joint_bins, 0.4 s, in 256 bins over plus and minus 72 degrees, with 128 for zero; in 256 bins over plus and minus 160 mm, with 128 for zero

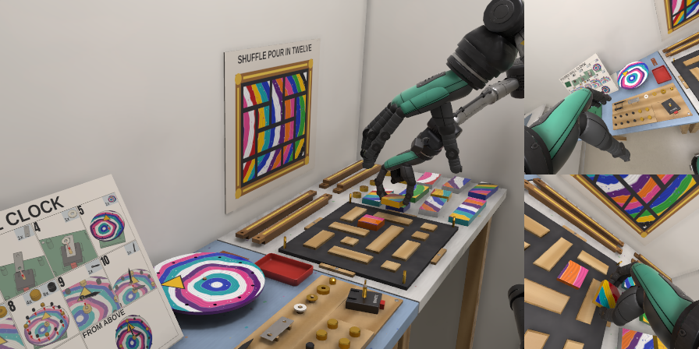R joints 110 79 -122 135 40 -72 91, 420 -281 64, -1 0 -100, 92 -39 -1, 45, tips 16 16 124, 23 77 125, 6 76 125, -10 43 56, -22 42 51. L joints 41 79 8 132 85 -101 40, 377 309 337, 0 0 -100, -100 0 0, 96, tips 15 12 123, 21 -106 124, 4 -106 125, -13 -107 122, -28 -104 102. Torso joints 251. Base. Camera 364 1119 574, 26 -91 -32, -96 -28 1

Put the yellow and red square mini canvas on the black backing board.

130 112 125 129 133 155 95 81 128 128 128 128 128 128 128 128 128 128 128 128 128 128 128 128 128 128 128 128 128 128 255 128 128 128 128 128 128 128 128 128 128 128 128 128 128 128 128 128 128 128
